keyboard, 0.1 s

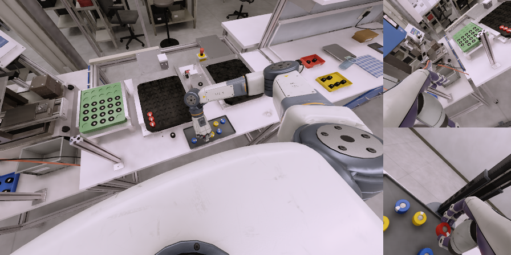R 65 629 297, 0 100 1, 44 1 -90, 22, tips 15 27 124, 23 65 126, 6 65 125, -10 40 60, -21 40 54. L -500 280 -155, 0 100 0, 39 0 -92, 96, tips 15 12 123, 21 -106 124, 4 -106 125, -13 -107 122, -28 -104 102. Base. Head -23 62. Camera 1537, 0 88 47, 100 0 0

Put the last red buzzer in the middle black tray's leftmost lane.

R> r2 x15 little 0 0 -1
